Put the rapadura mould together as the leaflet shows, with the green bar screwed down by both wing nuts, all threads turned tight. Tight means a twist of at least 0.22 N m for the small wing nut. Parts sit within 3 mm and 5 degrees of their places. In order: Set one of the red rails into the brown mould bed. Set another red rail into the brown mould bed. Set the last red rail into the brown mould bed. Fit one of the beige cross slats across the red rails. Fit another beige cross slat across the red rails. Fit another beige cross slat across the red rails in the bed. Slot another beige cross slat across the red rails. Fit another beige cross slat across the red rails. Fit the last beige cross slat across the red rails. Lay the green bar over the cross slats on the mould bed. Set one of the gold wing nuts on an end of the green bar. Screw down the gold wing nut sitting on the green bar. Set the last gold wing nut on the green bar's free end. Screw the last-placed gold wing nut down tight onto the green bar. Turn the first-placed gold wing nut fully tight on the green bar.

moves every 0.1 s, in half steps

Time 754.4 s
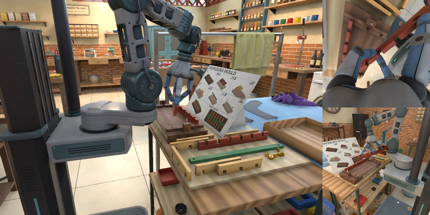C518 R513555454480598497402480502005t500488656i620500641m500512657r381500641e476466413

R484544593509466491500
R501556589509472482500
R510558582508476476500
R512550568506480477500
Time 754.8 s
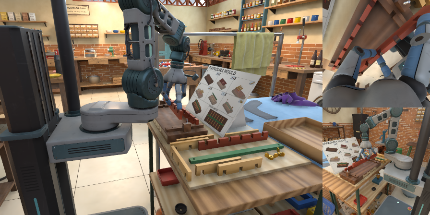C518 R513566473491600498403490479005t500488656i620500641m500512657r381500641e483465423

R509538549504486482500
R506522530503492487500
R505508513
hold
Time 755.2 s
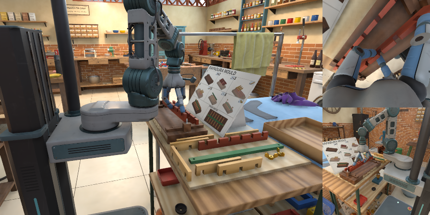C518 R515571480500600499404499472005t500488656i620500641m500512657r381500641e485465429

hold
R500500500502500499500
hold
hold
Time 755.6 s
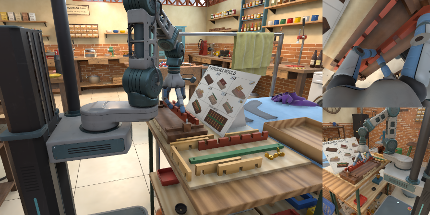C518 R515571480500600499404500472005t500488656i620500641m500512657r381500641e485465429

R498508501500502500500
R498516501
R498518501
R500514500
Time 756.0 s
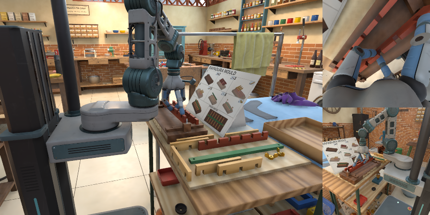C518 R514574480500600499404500473005t500488656i620500641m500512657r381500641e485465430

R498510501
R499508503e510502502
R499504503
R499502503
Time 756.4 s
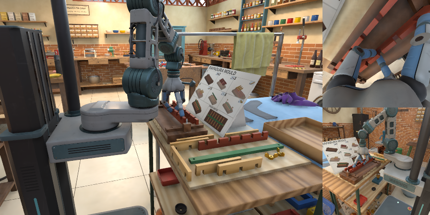C518 R514576480500600499404500473005t500488656i620500641m500512657r381500641e487466431

R499506503
R500510500503500501500
R499512498
R499510498504500500500
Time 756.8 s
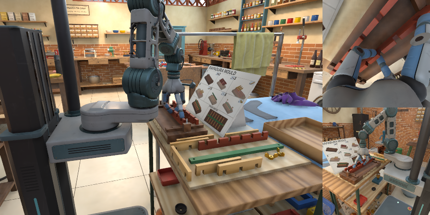C518 R514578480500600501404500473005t500488656i620500641m500512657r381500641e488466432

R501508497503500501500
R502504499e507502496
Re507502496
hold
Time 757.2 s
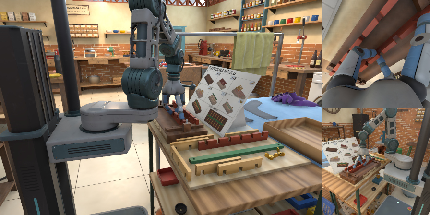C518 R514579480499600502404500473005t500488656i620500641m500512657r381500641e489466431

hold
R500502500t500512494i495500504m500479488r505500504
Rt500504498i498500501m500493496r502500501
Rt500499500i499500500m500501500r501500500
Rt500497500i500500501m500503500r500500501
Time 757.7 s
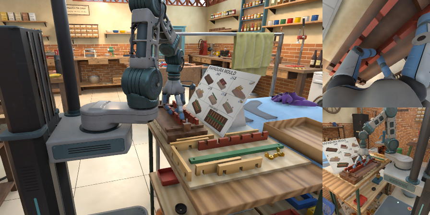C518 R514579480499600502404500473008t500486657i620500641m500513658r380500641e489466431

Rt500495500i499500501m500505500r500500501
Rt500493500i500500501m500507499
Rt500496501i502500498m500505500r498500498
Ri503500497r496500497
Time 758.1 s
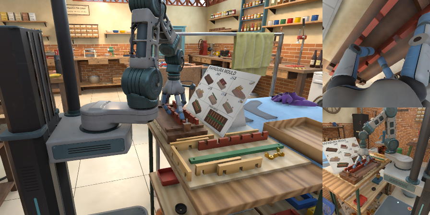C518 R514579481499600502404500473021t500480657i622500640m500519657r378500640e489466431

R501500497
R502484490500504500500i503500497
R507466478500510500500i503500497
R517454453500526500500i501500499
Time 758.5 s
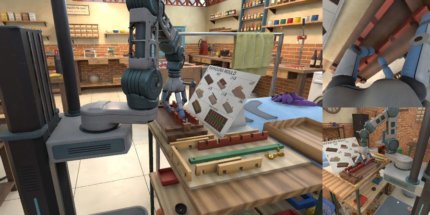C518 R515574477500600502402500478021t500480658i625500637m500520657r375500638e487466428

R526452428500540500500
R532452412500548500500
R533452407499550503500
R536452408499552503500
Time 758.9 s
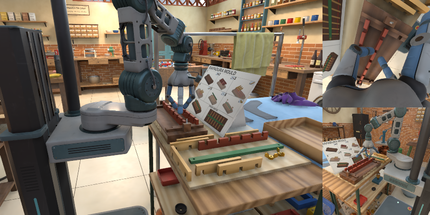C518 R522564459500600502401499513021t500480658i624500638m500520657r375500638e479465412

R542452409498554501500
R550454414496558502500
R560456420496560502500
R575462431496562502500
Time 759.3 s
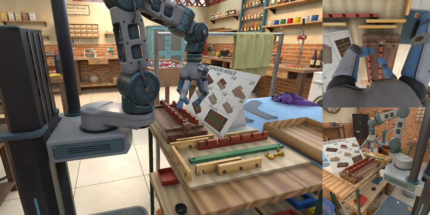C518 R533554441499600501416499554021t500480658i625500638m500520657r375500638e474466405

R584468440497564499500
R594478450497564499500
R598488459497564499500
R597514466497560499500
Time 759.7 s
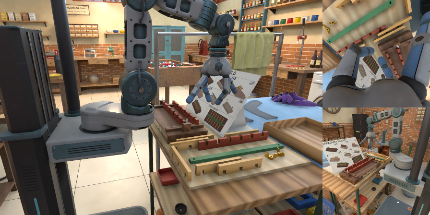C518 R552550430499600501449499586021t500480658i625500638m500520657r375500638e484465410

R588542471499554498500
R563574479499538498500
R537596488499522498500
R514604497
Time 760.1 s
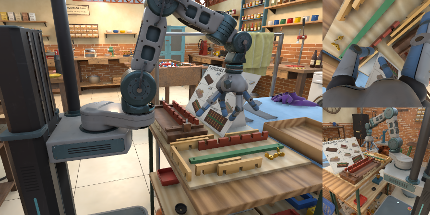C518 R564566425499600500472499596021t500480658i625500638m500520657r375500638e500468413

R504600503
R499578503
R499554503499500498500
R498526501
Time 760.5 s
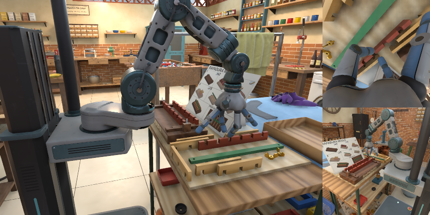C518 R564581425499600500473500596021t500480658i625500638m500520657r375500638e508472414

R498508501
hold
hold
R501516502
